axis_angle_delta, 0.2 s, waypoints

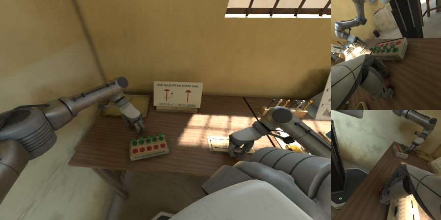R 162 -466 847, -22 19 -96, 64 77 0, 0, tips 19 45 122, 19 57 123, 7 48 70, -11 45 61. L 573 -154 847, 1 0 -100, 90 43 1, 43, tips 14 -22 134, 26 -81 136, 7 -81 135, -11 -43 71. Base. Head -34 43. Camera 122 -50 1387, 60 -41 -68, -57 -82 0

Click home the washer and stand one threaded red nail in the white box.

right position: 0.0 0.0 0.0; thumb: 0.0 0.6 -0.3; index: 0.0 -0.3 -0.1; middle: 0.0 0.0 0.0; ring: 0.0 0.0 0.0
left position: 0.0 0.0 0.0; rotation: -0.26 0.61 0.75 0.1; gripper: 3.4; thumb: 0.1 -0.4 0.0; index: 0.0 0.6 0.0; middle: 0.0 0.5 0.0; ring: 0.0 0.0 0.0
base: 0.0 0.0 0.0
